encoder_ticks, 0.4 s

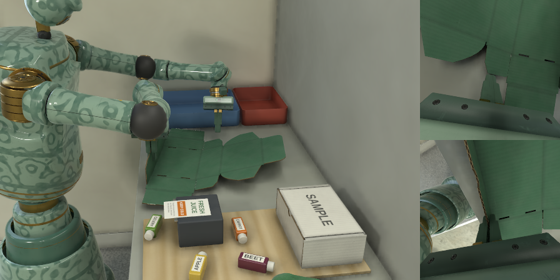R joints 95 21 -97 117 111 -101 49, 384 -35 69, -1 1 -100, 98 -18 -1, 2. L joints 78 28 -62 53 123 -103 -49, 624 198 50, -8 -44 -89, -98 18 0, 0. Torso joints 248. Base. Camera 438 -1324 714, 9 90 -42, 99 -11 -1
3124,2283,944,3378,3313,898,2603,2,2940,2366,1337,2654,3445,871,1496,0,248,0,0,2048

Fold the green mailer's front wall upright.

3102,2276,928,3374,3278,904,2603,0,2933,2367,1343,2640,3446,873,1476,0,248,0,0,2048
